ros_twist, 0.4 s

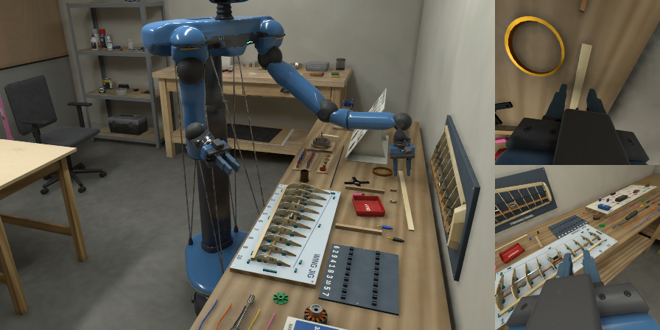R 467 -330 204, 94 0 -34, 0 -100 0, 23. L 692 401 34, 10 6 -99, 82 55 12, 40. Base. Camera 1448 -1096 752, -70 59 -40, 65 76 -2

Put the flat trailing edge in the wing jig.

right_twist: {linear: {x: 0.000, y: 0.000, z: 0.000}, angular: {x: 0.00, y: 0.00, z: 0.00}}
right_gripper: {position: 0.023}
left_twist: {linear: {x: 0.005, y: 0.002, z: -0.047}, angular: {x: 0.00, y: 0.00, z: 0.00}}
left_gripper: {position: 0.024}
cmd_vel: {linear: {x: 0.000, y: 0.000}, angular: {z: 0.000}}
